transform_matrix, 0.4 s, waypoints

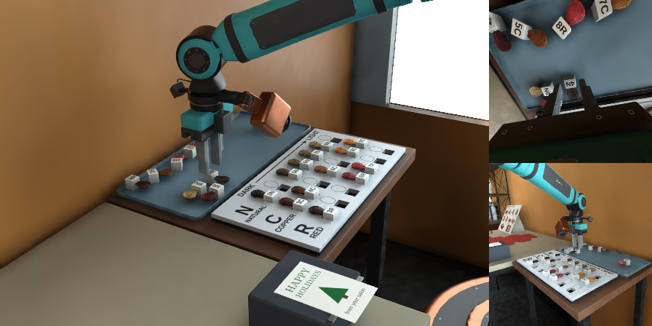R 716 -5 46, 0 0 -100, -32 -95 0, 33. Base. Camera 408 996 589, 21 -86 -46, -98 -22 -3
matrix: 0.946 -0.324 0.003 0.716 -0.324 -0.946 -0.002 -0.005 0.003 0.001 -1.000 0.046; gripper: 0.033
base: 0.000 0.000 0.000

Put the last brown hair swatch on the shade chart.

matrix: 0.937 -0.348 0.001 0.716 -0.348 -0.937 -0.002 -0.005 0.002 0.001 -1.000 0.027
